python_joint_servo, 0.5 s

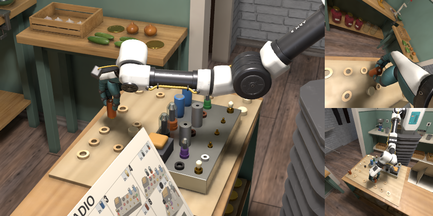R joints 38 6 56 -25 -71 57, 608 -371 112, 1 0 -100, 56 -83 0, 20, tips 16 28 124, 24 64 125, 6 63 125, -10 43 56, -22 41 51. Torso joints 458. Base. Camera 483 873 882, -2 -85 -53, -100 2 0
arm.servo_j([0.656, 0.107, 0.978, -0.445, -1.243, 0.990])
arm.gripper.move(0.020)
arm.move_thumb(0.016, 0.028, 0.124)
arm.move_index(0.024, 0.064, 0.125)
arm.move_middle(0.006, 0.063, 0.125)
arm.move_ring(-0.010, 0.043, 0.056)
arm.move_little(-0.022, 0.041, 0.051)
torso.move(0.458)
base.move(0.000, 0.000, 0.000)

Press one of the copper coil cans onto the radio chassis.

arm.servo_j([0.358, 0.174, 1.658, -0.349, -1.612, 0.860])
arm.gripper.move(0.005)
arm.move_thumb(0.018, 0.044, 0.119)
arm.move_index(0.022, 0.055, 0.122)
arm.move_middle(0.006, 0.056, 0.122)
arm.move_ring(-0.011, 0.043, 0.056)
